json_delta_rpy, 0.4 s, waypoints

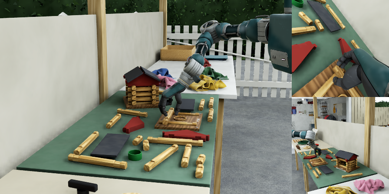R 487 -208 72, 1 -2 -100, 100 6 1, 33, tips 15 23 125, 23 71 125, 6 71 126, -10 40 66, -22 40 59. Base. Camera 811 1352 524, -13 -96 -23, -99 14 -1

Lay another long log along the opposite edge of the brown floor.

{"arm": {"position": {"x": 10.0, "y": 92.5, "z": 2.1}, "rotation": {"roll": 1.1, "pitch": 0.3, "yaw": 33.1}, "thumb": {"thumb_x": 0.1, "thumb_y": -0.2, "thumb_z": 0.0}, "index": {"index_x": -0.1, "index_y": -0.1, "index_z": 0.0}, "middle": {"middle_x": 0.0, "middle_y": -0.4, "middle_z": 0.0}, "ring": {"ring_x": -0.1, "ring_y": 0.3, "ring_z": -0.5}, "little": {"little_x": 0.2, "little_y": 0.0, "little_z": 0.1}}}
